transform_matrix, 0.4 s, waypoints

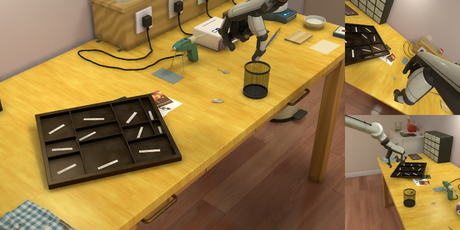R 591 -137 240, -1 1 -100, 90 -44 -1, 40, tips 22 22 174, 22 104 163, 9 62 106, -14 57 94, -30 56 85. Camera 444 1224 952, 21 -80 -57, -97 -25 -1
matrix: 0.439 0.899 -0.006 0.591 0.899 -0.439 0.011 -0.137 0.008 -0.010 -1.000 0.240; gripper: 0.040; thumb: 0.022 0.022 0.174; index: 0.022 0.104 0.163; middle: 0.009 0.062 0.106; ring: -0.014 0.057 0.094; little: -0.030 0.056 0.085

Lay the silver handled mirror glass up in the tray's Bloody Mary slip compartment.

matrix: 0.685 0.728 0.002 0.619 0.728 -0.685 0.000 -0.190 0.002 0.001 -1.000 0.220; gripper: 0.020; thumb: 0.023 0.035 0.155; index: 0.025 0.086 0.157
